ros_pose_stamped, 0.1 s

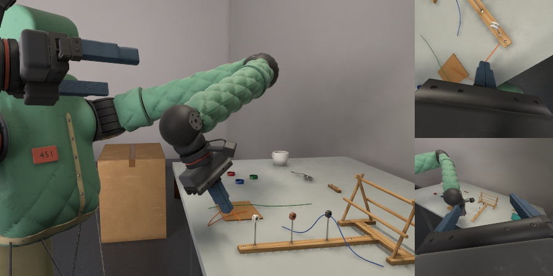R 628 -263 1160, 43 90 -7, 85 -37 37, 110. L 650 40 875, 33 35 -88, -20 -88 -43, 0. Camera 1007 -643 1155, -50 85 -16, 86 51 0
right_pose: {position: {x: 0.6279, y: -0.2635, z: 1.1595}, orientation: {x: -0.533, y: -0.501, z: -0.634, w: 0.250}}
right_gripper: {position: 0.1100}
left_pose: {position: {x: 0.6505, y: 0.0398, z: 0.8754}, orientation: {x: -0.959, y: 0.135, z: -0.143, w: 0.203}}
left_gripper: {position: 0.0000}

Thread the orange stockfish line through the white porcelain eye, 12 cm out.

right_pose: {position: {x: 0.6279, y: -0.2632, z: 1.1595}, orientation: {x: -0.533, y: -0.501, z: -0.634, w: 0.250}}
left_pose: {position: {x: 0.6520, y: 0.0399, z: 0.8751}, orientation: {x: -0.961, y: 0.118, z: -0.148, w: 0.201}}
left_gripper: {position: 0.0002}
